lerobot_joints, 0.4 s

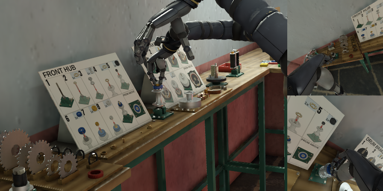R joints 87 62 -82 109 -127 89 -101, 564 -344 995, 0 -1 -100, 83 -56 1, 9, tips 14 36 124, 24 57 125, 6 61 125, -10 42 56, -22 42 51. L joints 99 73 -57 113 85 -98 37, 464 353 1190, 0 0 -100, -100 0 0, 96, tips 15 12 123, 21 -106 124, 4 -106 125, -13 -107 122, -28 -104 102. Torso joints 668. Base. Camera 362 1483 1353, 14 -97 -22, -99 -13 -7
{"right_j1.pos": 86.8, "right_j2.pos": 62.2, "right_j3.pos": -82.3, "right_j4.pos": 108.8, "right_j5.pos": -126.6, "right_j6.pos": 88.6, "right_j7.pos": -100.9, "right_grip.pos": 9, "right_thumb_x.pos": 14.5, "right_thumb_y.pos": 35.6, "right_thumb_z.pos": 124.3, "right_index_x.pos": 24.2, "right_index_y.pos": 57.3, "right_index_z.pos": 124.6, "right_middle_x.pos": 6.1, "right_middle_y.pos": 61.0, "right_middle_z.pos": 125.2, "right_ring_x.pos": -9.9, "right_ring_y.pos": 42.2, "right_ring_z.pos": 56.1, "right_little_x.pos": -21.8, "right_little_y.pos": 41.7, "right_little_z.pos": 50.9, "left_j1.pos": 98.7, "left_j2.pos": 73.1, "left_j3.pos": -57.2, "left_j4.pos": 112.6, "left_j5.pos": 84.7, "left_j6.pos": -98.1, "left_j7.pos": 36.8, "left_grip.pos": 100, "left_thumb_x.pos": 15.1, "left_thumb_y.pos": 12.0, "left_thumb_z.pos": 123.1, "left_index_x.pos": 21.1, "left_index_y.pos": -105.7, "left_index_z.pos": 124.2, "left_middle_x.pos": 4.0, "left_middle_y.pos": -106.2, "left_middle_z.pos": 125.3, "left_ring_x.pos": -12.5, "left_ring_y.pos": -106.9, "left_ring_z.pos": 121.5, "left_little_x.pos": -28.1, "left_little_y.pos": -104.4, "left_little_z.pos": 102.2, "t1.pos": 668.4, "forward.pos": 0.0, "left.pos": 0.0, "turn_left.pos": 0.0}

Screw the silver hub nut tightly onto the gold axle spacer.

{"right_j1.pos": 91.0, "right_j2.pos": 50.0, "right_j3.pos": -87.7, "right_j4.pos": 97.6, "right_j5.pos": -121.8, "right_j6.pos": 111.0, "right_j7.pos": -65.3, "right_grip.pos": 0, "right_thumb_x.pos": 16.7, "right_thumb_y.pos": 49.8, "right_thumb_z.pos": 119.3, "right_index_x.pos": 22.3, "right_index_y.pos": 51.5, "right_index_z.pos": 122.7, "right_middle_x.pos": 6.1, "right_middle_y.pos": 51.9, "right_middle_z.pos": 121.3, "right_ring_x.pos": -10.1, "right_ring_y.pos": 43.4, "right_ring_z.pos": 55.7, "right_little_x.pos": -21.4, "right_little_y.pos": 41.8, "right_little_z.pos": 50.7, "left_j1.pos": 99.5, "left_j2.pos": 73.2, "left_j3.pos": -58.1, "left_j4.pos": 112.8, "left_j5.pos": 84.9, "left_j6.pos": -97.9, "left_j7.pos": 37.0, "left_grip.pos": 100, "left_thumb_x.pos": 15.1, "left_thumb_y.pos": 12.0, "left_thumb_z.pos": 123.1, "left_index_x.pos": 21.1, "left_index_y.pos": -105.7, "left_index_z.pos": 124.2, "left_middle_x.pos": 4.0, "left_middle_y.pos": -106.2, "left_middle_z.pos": 125.3, "left_ring_x.pos": -12.5, "left_ring_y.pos": -106.9, "left_ring_z.pos": 121.5, "left_little_x.pos": -28.1, "left_little_y.pos": -104.4, "left_little_z.pos": 102.2, "t1.pos": 668.6, "forward.pos": 0.0, "left.pos": 0.0, "turn_left.pos": 0.0}
